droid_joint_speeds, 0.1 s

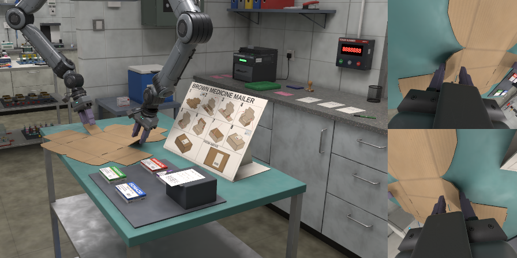R joints -22 47 -62 98 -7 -23 76, 26 -146 45, 1 43 -90, -1 -90 -43, 36. L joints -32 44 -45 98 -16 -22 68, 29 171 45, -1 -43 -90, -1 -90 43, 37. Torso joints 756. Base. Camera -1092 -1242 560, 77 56 -29, 59 -81 1

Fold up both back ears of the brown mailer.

[-0.04, -0.03, -0.02, 0.28, 0.04, -0.30, -0.01, 0.62, -0.07, -0.02, -0.03, 0.31, 0.06, -0.31, 0.03, 0.61, 0.000, 0.000, 0.000, 0.00]
